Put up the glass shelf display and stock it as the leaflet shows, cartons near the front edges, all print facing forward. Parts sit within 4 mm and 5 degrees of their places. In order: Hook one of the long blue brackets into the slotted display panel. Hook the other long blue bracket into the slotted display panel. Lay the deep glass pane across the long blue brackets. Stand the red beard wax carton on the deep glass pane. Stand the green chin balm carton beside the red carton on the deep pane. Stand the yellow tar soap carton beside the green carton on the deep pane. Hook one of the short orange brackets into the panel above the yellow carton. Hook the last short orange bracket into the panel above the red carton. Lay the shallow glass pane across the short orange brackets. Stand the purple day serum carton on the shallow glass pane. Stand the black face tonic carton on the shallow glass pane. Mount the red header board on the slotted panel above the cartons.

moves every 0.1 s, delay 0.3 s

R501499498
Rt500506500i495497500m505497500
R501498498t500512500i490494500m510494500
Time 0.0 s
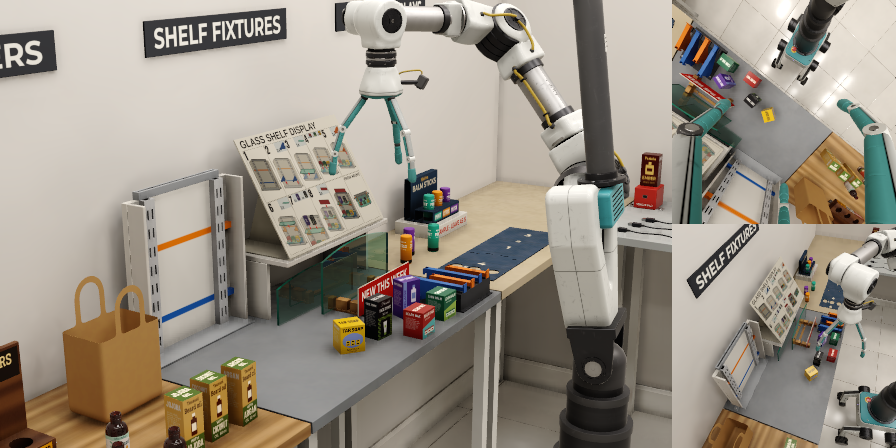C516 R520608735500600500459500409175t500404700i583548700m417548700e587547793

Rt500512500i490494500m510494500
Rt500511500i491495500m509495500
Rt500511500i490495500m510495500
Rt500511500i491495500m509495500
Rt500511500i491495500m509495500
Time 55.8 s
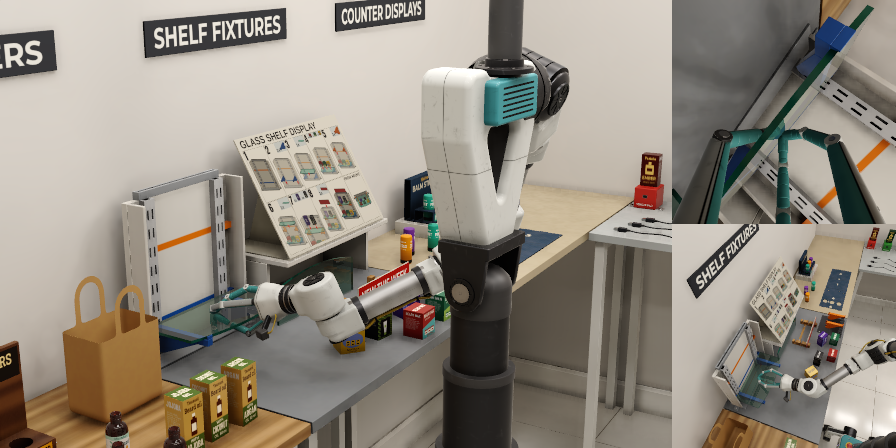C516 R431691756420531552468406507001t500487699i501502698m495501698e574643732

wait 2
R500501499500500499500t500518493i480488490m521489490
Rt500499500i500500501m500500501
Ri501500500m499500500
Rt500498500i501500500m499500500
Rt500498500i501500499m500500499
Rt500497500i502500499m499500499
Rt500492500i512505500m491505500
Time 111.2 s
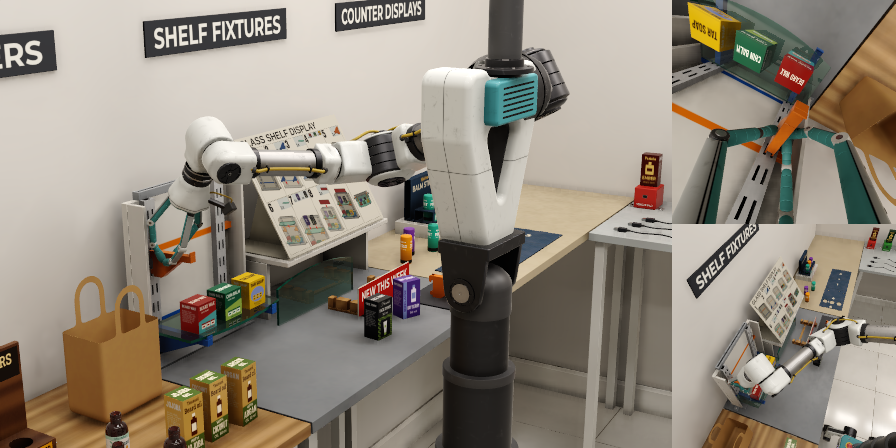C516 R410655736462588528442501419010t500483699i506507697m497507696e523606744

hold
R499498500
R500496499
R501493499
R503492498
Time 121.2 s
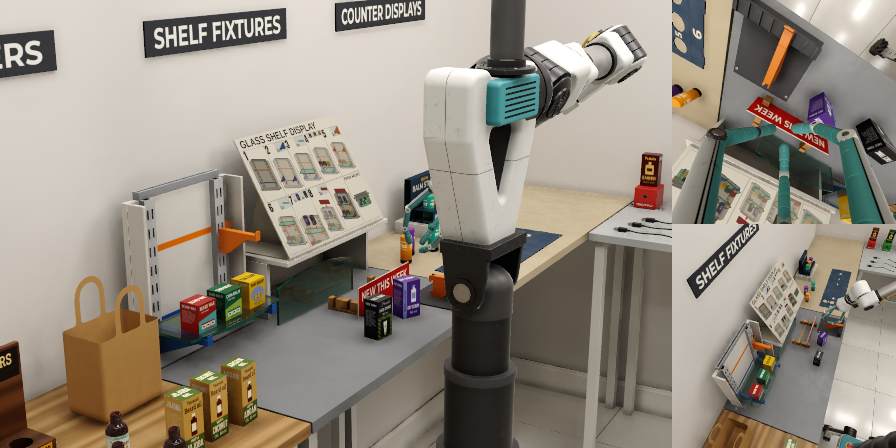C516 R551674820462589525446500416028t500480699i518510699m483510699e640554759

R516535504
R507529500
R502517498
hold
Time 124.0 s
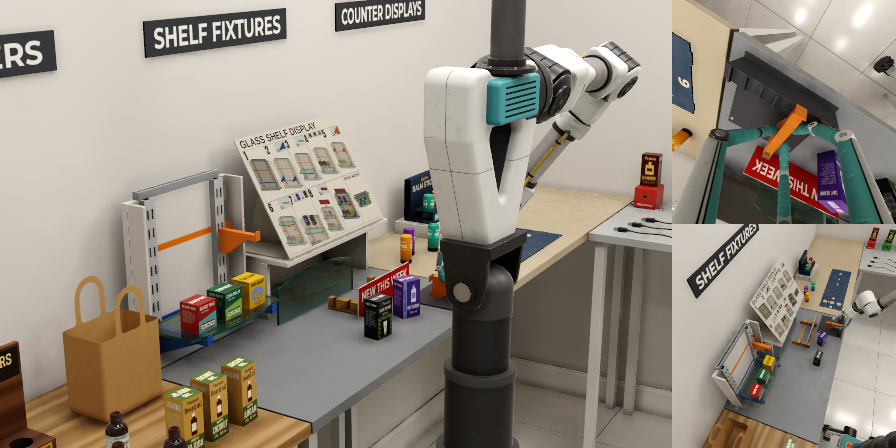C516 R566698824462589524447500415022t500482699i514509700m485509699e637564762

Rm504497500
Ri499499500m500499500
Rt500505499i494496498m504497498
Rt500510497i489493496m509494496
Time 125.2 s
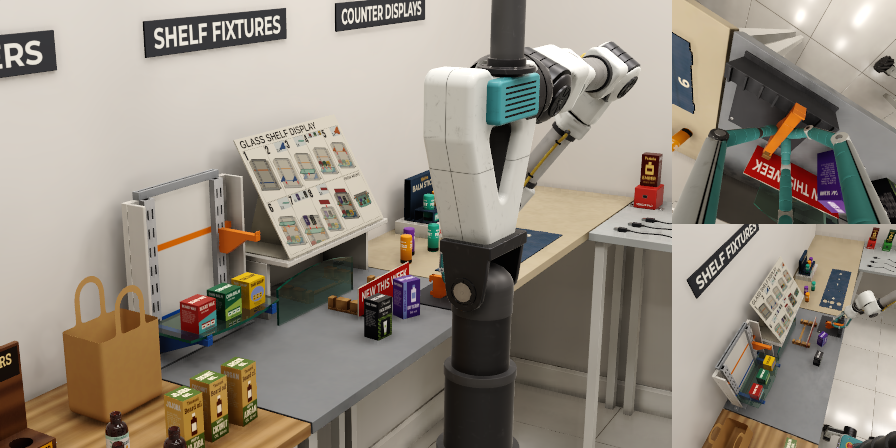C516 R566698824462589524447500415010t500482699i506506698m495506698e637564762

R498461495
R494449492
R484443485
R472445477
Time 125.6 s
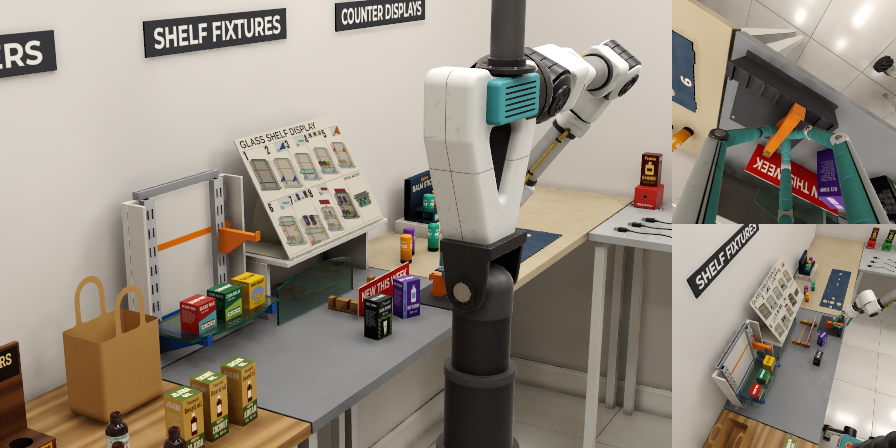C516 R566694825462589524447500415010t500482699i506506698m496506698e638560761

R460456468500500499500
R452467462
R446476459
R444480458i494493497m507491496
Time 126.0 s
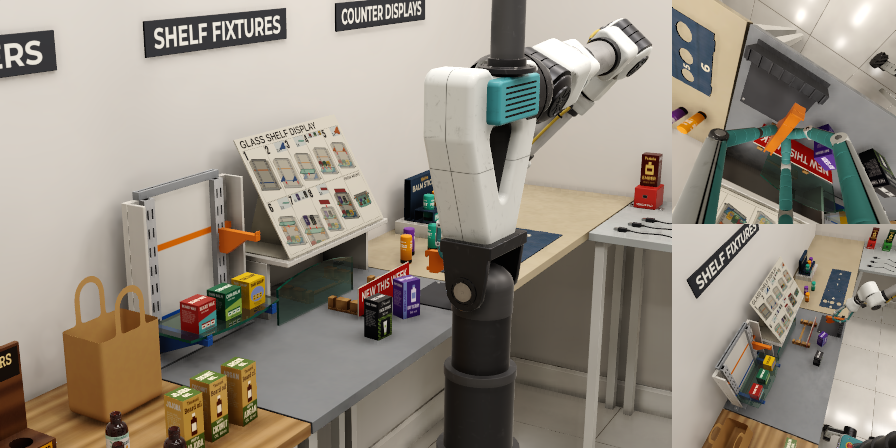C516 R560677820462589525447501415010t500482699i506506698m496506698e642550758

R443482458
R444482458501501501500
R444482459
R444482458
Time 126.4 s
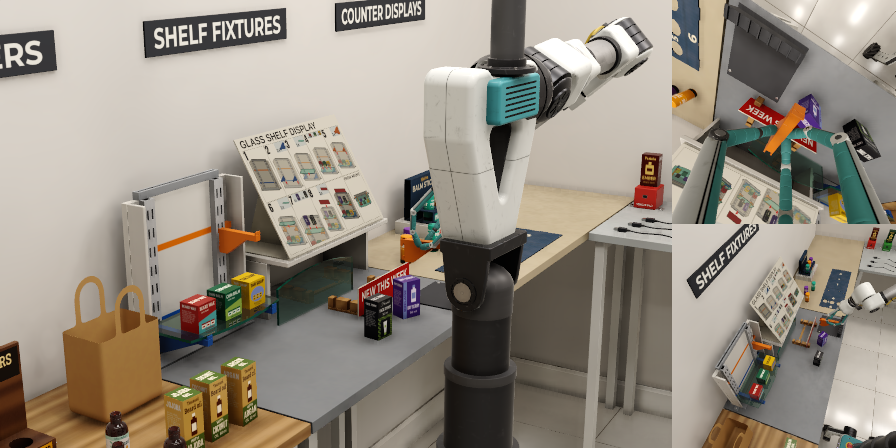C516 R542669807463590525446501416010t500482699i506506698m496506698e640555760

R443482458
R443482458
R443483459e461541516
R443483459e456542515
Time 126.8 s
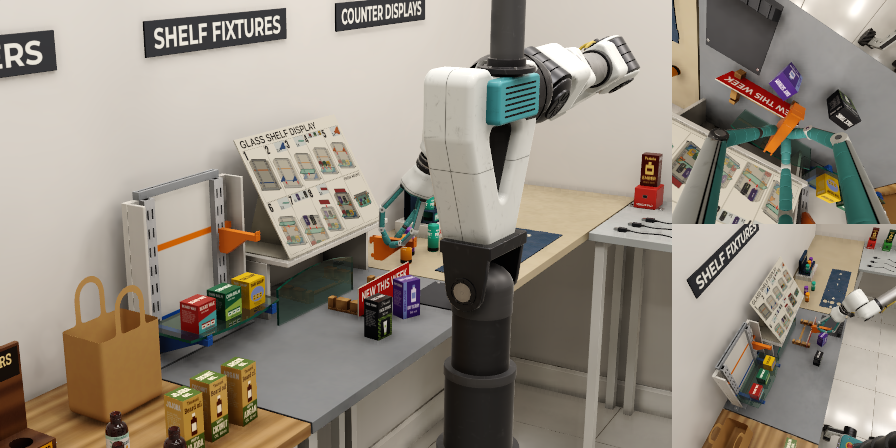C516 R524663794463589526446501416010t500482699i506506698m496506698e633566764

R443484459e450543513
R443485458500500500500e444544510
R443487458e439540508
R442488458e435537505
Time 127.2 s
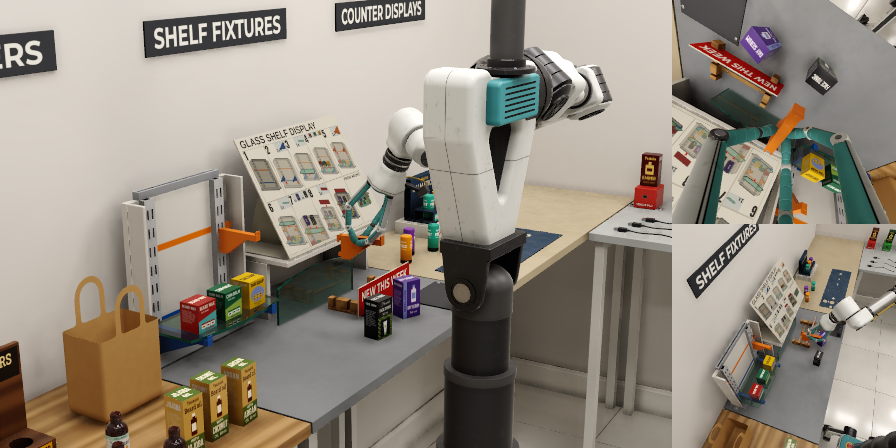C516 R505658780463589526446501416010t500482699i506506698m496506698e619581769

R442489458e432533501
R441490459e430530497
R442492459e429525493
R441493459e429521490
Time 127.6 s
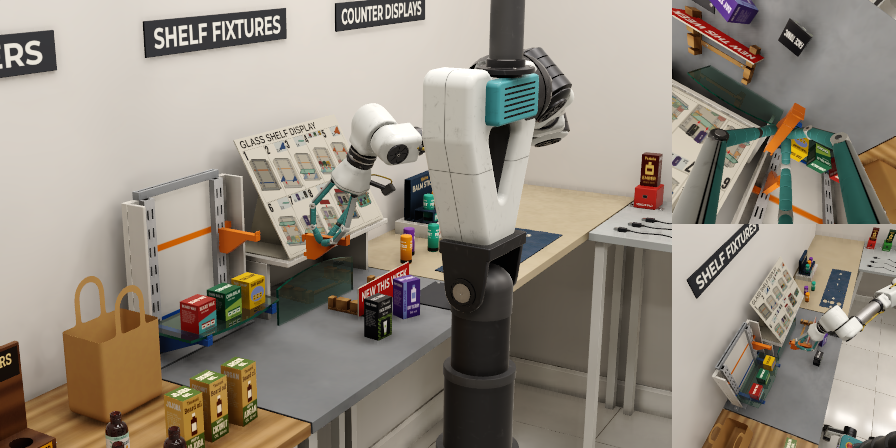C516 R485654767463589526445501416010t500482699i506506698m496506698e597595771

R441494459i494492497m507490496
R441495459
R441495459
R441495459
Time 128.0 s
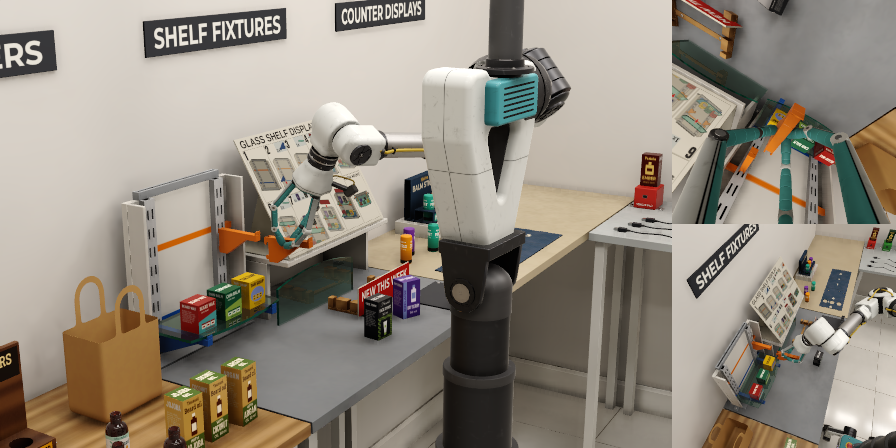C516 R466652754463589526445501416010t500482699i506506698m496506698e572603768

R441495459
R442495460
R444497466
R447499474
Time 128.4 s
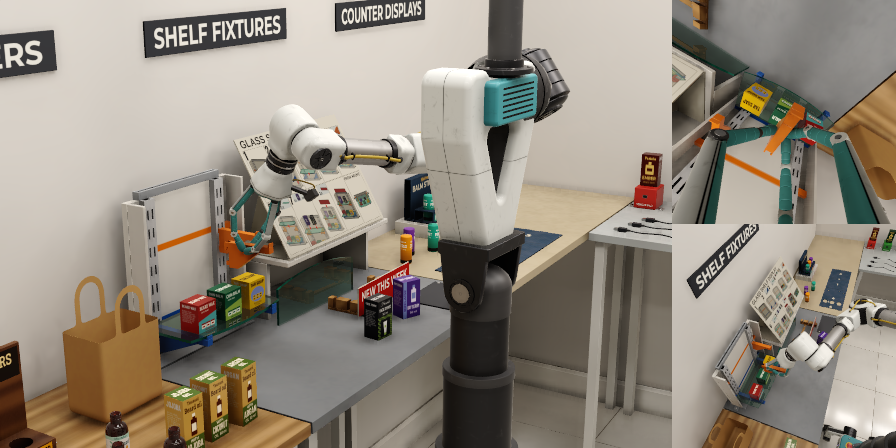C516 R446651740463589526445502416010t500482699i506506698m496506698e549607760

R453501487
R460504498
R468505506
R476504509
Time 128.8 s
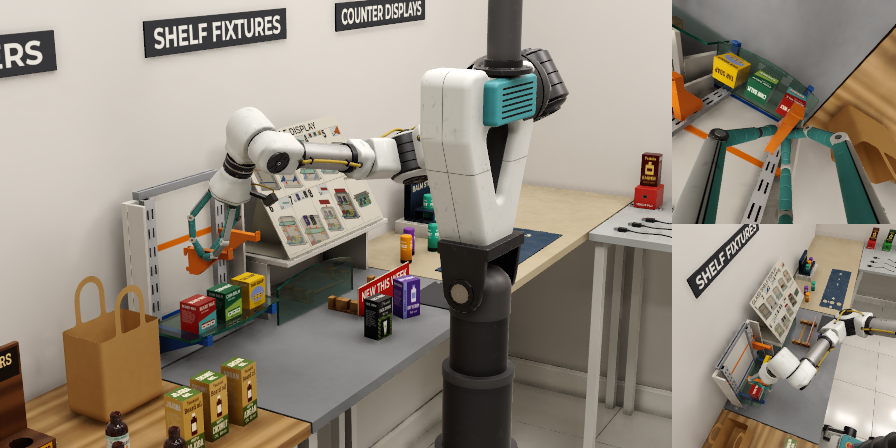C516 R427651730463589526445502416010t500482699i506506698m496506698e531606751

R486502506
R493501503
hold
R500499499
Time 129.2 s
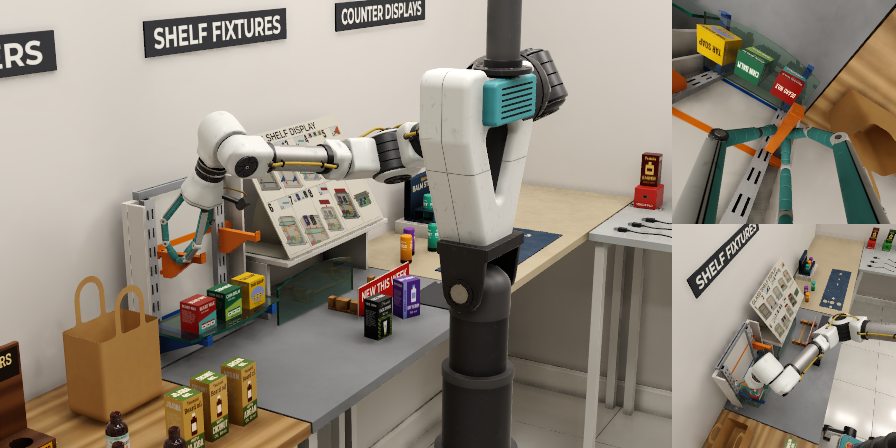C516 R416653732463589526445502416010t500482699i506506698m496506698e526604747

R501499498501501500500
Rm506489496
hold
R500498499500500500500
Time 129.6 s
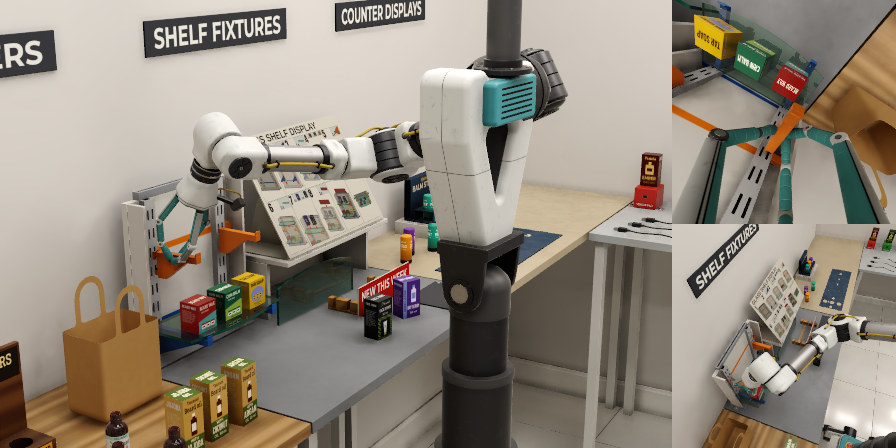C516 R415653732463589526446501416010t500482699i506506698m496506698e526604747

hold
R498499501500501501500
R497499501501502502500
R496500501501503502500
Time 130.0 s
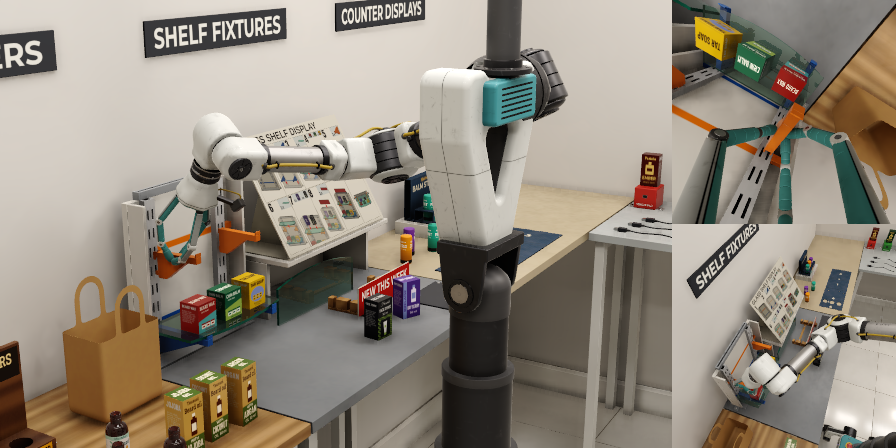C516 R415653732463589526445502417009t500482699i506506697m495505698e526604747

R496499501
R495499502500502501500
R495499502500501501500
R495499502
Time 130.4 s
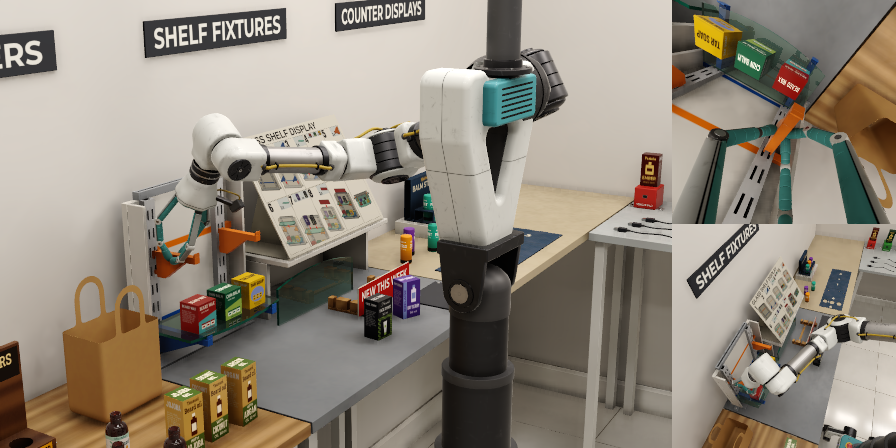C516 R414653733462588528443501418009t500482699i506506697m495505698e525605746

R496498501
hold
hold
hold
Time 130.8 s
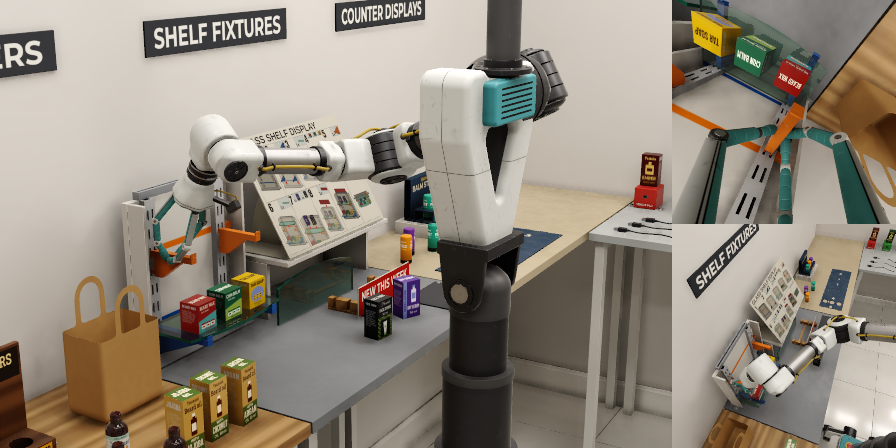C516 R412653734462588528442501418009t500482699i506505697m495505698e524604746

hold
Ri495493497
R501499499
R501499500
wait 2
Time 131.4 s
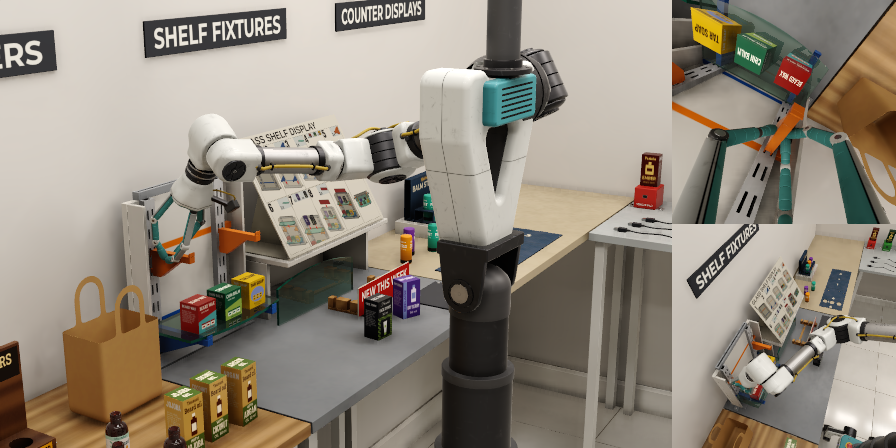C516 R412653735462588528442501418009t500482699i506505697m495505698e524604746

hold
R498499500
R496499502
R496501502
R498503500
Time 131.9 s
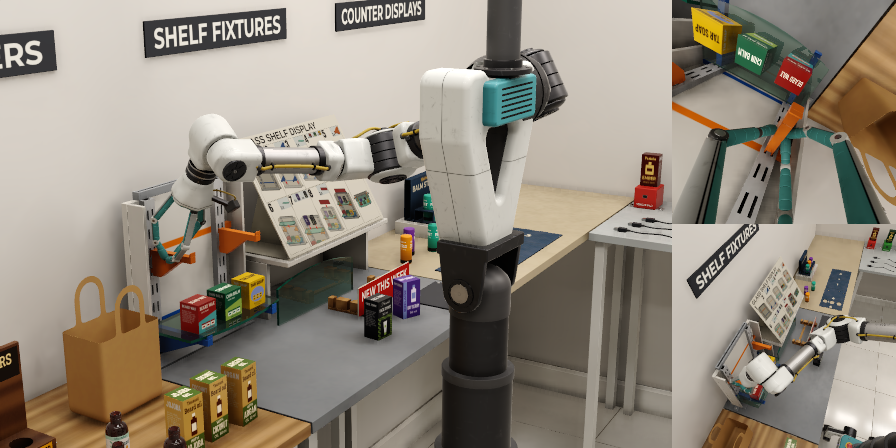C516 R412653735462588528442501418009t500482699i506505697m496505698e524604746

R499505500
R499507500
hold
hold
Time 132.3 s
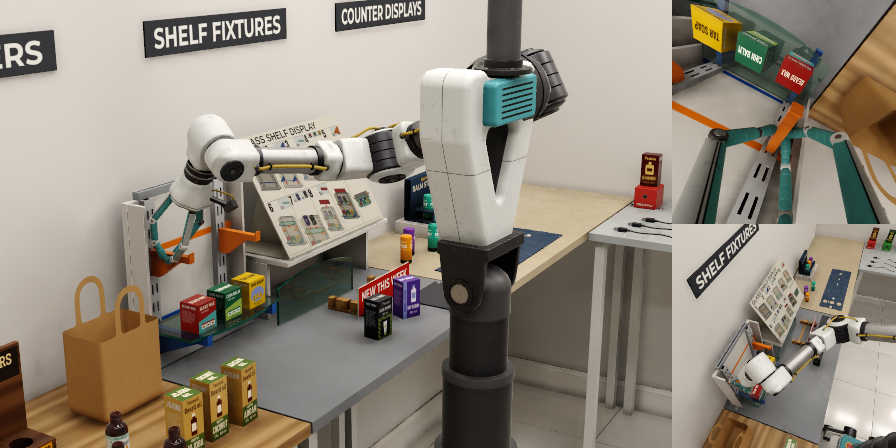C516 R411654736462588528442501418009t500482699i506505697m496505697e524604746

hold
Rt500509497i496495498m504492497
Rt500503499i499498499m501497499
Rt500499500i501500500m499500500
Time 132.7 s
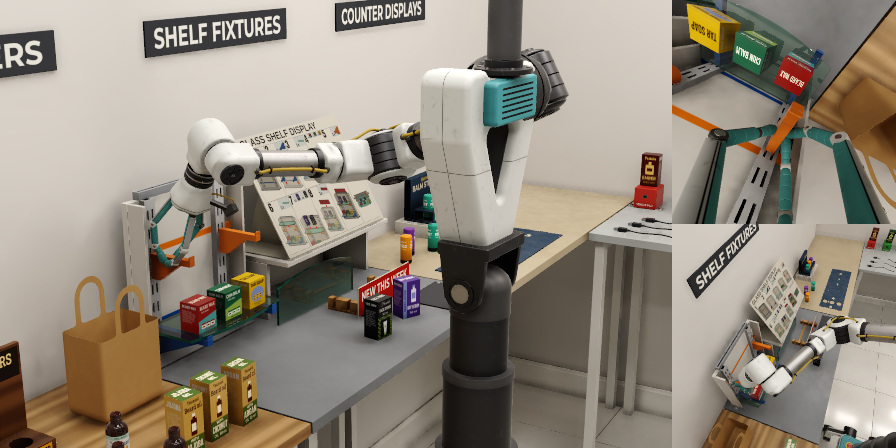C516 R411655736462588528442501418009t500482699i507505697m496505697e524605745

Rt500499500i501501500m499501500
Rt500498500i502501500m498501500
R500500498t500498500i502501500m497501500
Rt500497500i503501500m496501500
Rt500499500
